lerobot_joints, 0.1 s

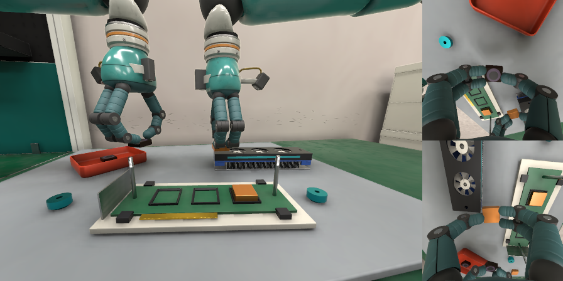R joints 120 47 -78 103 -82 87 74, 466 -27 71, 1 0 -100, -99 -14 -1, 22, tips 0 -22 130, 12 17 131, -12 17 131. L joints 109 62 -66 113 -83 94 55, 457 121 82, 0 -1 -100, 93 -38 0, 22, tips 0 22 130, 12 -18 131, -12 -18 131. Torso joints 382. Base. Camera 188 -2 140, 98 -2 -20, -2 -100 0
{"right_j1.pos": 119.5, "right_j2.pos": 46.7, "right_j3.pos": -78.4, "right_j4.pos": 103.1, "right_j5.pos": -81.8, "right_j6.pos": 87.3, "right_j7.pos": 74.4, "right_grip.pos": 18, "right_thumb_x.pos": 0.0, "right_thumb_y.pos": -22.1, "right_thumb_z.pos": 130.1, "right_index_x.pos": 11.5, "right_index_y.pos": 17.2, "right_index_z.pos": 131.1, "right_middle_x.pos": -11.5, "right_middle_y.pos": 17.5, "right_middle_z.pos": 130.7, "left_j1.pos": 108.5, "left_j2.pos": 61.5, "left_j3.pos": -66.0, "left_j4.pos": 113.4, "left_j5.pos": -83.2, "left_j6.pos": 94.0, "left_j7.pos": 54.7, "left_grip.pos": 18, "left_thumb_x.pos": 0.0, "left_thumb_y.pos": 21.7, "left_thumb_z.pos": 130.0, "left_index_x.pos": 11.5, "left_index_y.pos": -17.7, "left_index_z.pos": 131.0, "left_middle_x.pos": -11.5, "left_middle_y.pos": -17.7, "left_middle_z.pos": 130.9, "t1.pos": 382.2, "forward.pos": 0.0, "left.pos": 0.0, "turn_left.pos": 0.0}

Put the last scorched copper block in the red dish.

{"right_j1.pos": 119.9, "right_j2.pos": 45.7, "right_j3.pos": -78.1, "right_j4.pos": 110.0, "right_j5.pos": -81.5, "right_j6.pos": 86.6, "right_j7.pos": 85.5, "right_grip.pos": 6, "right_thumb_x.pos": 0.0, "right_thumb_y.pos": -16.1, "right_thumb_z.pos": 127.3, "right_index_x.pos": 11.5, "right_index_y.pos": 11.6, "right_index_z.pos": 128.9, "right_middle_x.pos": -11.5, "right_middle_y.pos": 12.9, "right_middle_z.pos": 128.5, "left_j1.pos": 105.7, "left_j2.pos": 65.5, "left_j3.pos": -65.7, "left_j4.pos": 109.4, "left_j5.pos": -85.1, "left_j6.pos": 93.7, "left_j7.pos": 37.9, "left_grip.pos": 6, "left_thumb_x.pos": 0.0, "left_thumb_y.pos": 16.4, "left_thumb_z.pos": 127.5, "left_index_x.pos": 11.5, "left_index_y.pos": -12.9, "left_index_z.pos": 129.2, "left_middle_x.pos": -11.5, "left_middle_y.pos": -12.9, "left_middle_z.pos": 129.0, "t1.pos": 382.1, "forward.pos": 0.0, "left.pos": 0.0, "turn_left.pos": 0.0}
